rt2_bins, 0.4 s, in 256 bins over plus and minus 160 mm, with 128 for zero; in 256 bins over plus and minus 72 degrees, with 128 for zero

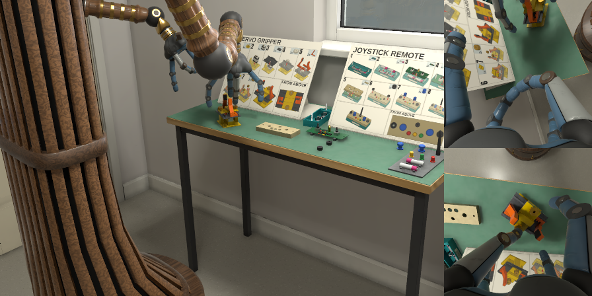R 611 20 87, 0 1 -100, 56 83 1, 75, tips 0 0 178, 95 0 179, 0 95 179, -94 0 179. L 657 286 148, 26 -56 -79, -91 -42 0, 0, tips 0 8 162, 131 0 169, 0 -8 162, -131 0 169. Base. Camera -637 -1315 629, 61 70 -37, 74 -67 -6

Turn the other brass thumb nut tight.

0 126 128 140 128 128 128 158 128 128 128 128 128 128 128 128 128 128 128 128 128 128 128 128 128 128 255 128 128 128 128 128 128 128 128 128 128 128 128 128 128 128
